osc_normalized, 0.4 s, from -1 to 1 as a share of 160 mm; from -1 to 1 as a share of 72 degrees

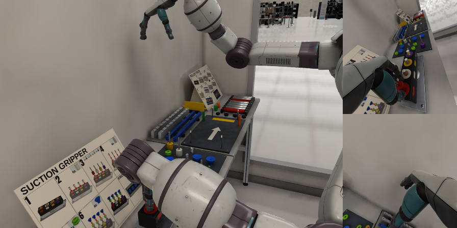R 837 -54 582, 0 0 -100, 100 0 0, 119, tips 21 -14 152, 30 130 154, 6 130 155. L 627 455 113, -1 -1 -100, -52 86 0, 26, tips 20 -35 153, 34 -81 154, 8 -81 154. Base. Camera 262 1032 670, 40 -84 -36, -91 -42 -4

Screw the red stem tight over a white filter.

[0.000, 0.000, 0.000, 0.000, 0.000, 0.000, -1.00, 0.000, 0.000, 0.000, 0.000, 0.000, 0.000, 0.000, 0.000, 0.000, 0.001, -0.004, 0.000, 0.004, 0.004, 0.575, 0.50, -0.001, 0.009, 0.005, 0.000, -0.013, 0.001, 0.000, -0.023, 0.001, 0.000, 0.000, 0.000]
